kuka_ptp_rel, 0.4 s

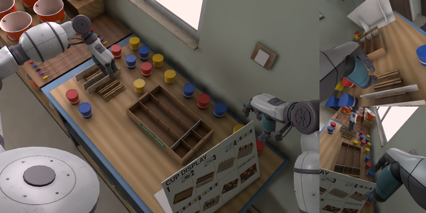R joints 141 73 -78 105 112 -79 -14, 653 -359 390, 0 0 -100, 64 77 0, 48, tips 22 11 153, 22 104 155, 8 55 93. L joints 117 58 -84 80 129 -79 -78, 761 321 125, -1 -11 -99, 11 99 -12, 3, tips 21 -41 153, 24 -75 155, 9 -54 93. Torso joints 333. Camera 112 -285 1169, 49 24 -84, 48 -88 2

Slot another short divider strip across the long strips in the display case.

R: PTP_REL {A1 0.02, A2 0.08, A3 0.02, A4 0.05, A5 0.03, A6 -0.01, A7 -0.02}
R: GRIP(48.3)
L: PTP_REL {A1 -2.90, A2 0.10, A3 1.04, A4 -3.60, A5 -0.69, A6 -1.33, A7 -4.55}
L: GRIP(3.2)
